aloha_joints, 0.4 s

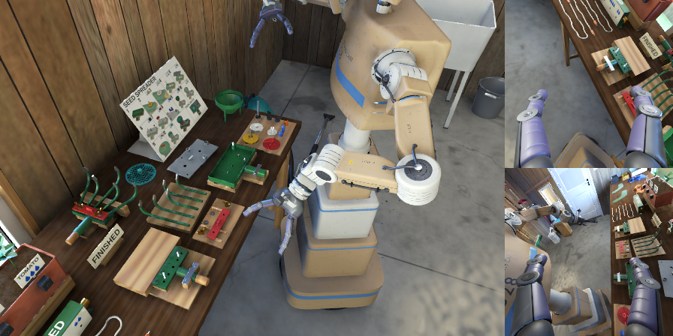R joints 66 59 -37 124 -57 29 -157, 339 -123 1351, 7 91 -40, 86 -26 -44, 126, tips 0 -74 146, 0 74 147. L joints 15 78 -32 122 -50 -51 -119, 398 490 1072, 60 27 -75, 63 -74 23, 126, tips 0 75 146, 0 -74 147. Torso joints 696. Base. Camera 454 1123 1955, -3 -71 -71, -100 5 -1
[0.270, 1.359, -0.565, 2.123, -0.870, -0.892, -2.082, 1.00, 0.000, 0.075, 0.146, 0.000, -0.074, 0.147, 1.149, 1.037, -0.640, 2.172, -0.991, 0.499, -2.738, 1.00, 0.000, -0.074, 0.146, 0.000, 0.074, 0.147, 0.696, 0.000, 0.000, 0.000]

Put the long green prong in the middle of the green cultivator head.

[0.262, 1.197, -0.774, 2.056, -0.885, -1.239, -1.995, 1.00, 0.000, 0.075, 0.146, 0.000, -0.074, 0.147, 1.152, 1.036, -0.640, 2.170, -0.993, 0.502, -2.736, 1.00, 0.000, -0.074, 0.146, 0.000, 0.074, 0.147, 0.695, 0.000, 0.000, 0.000]
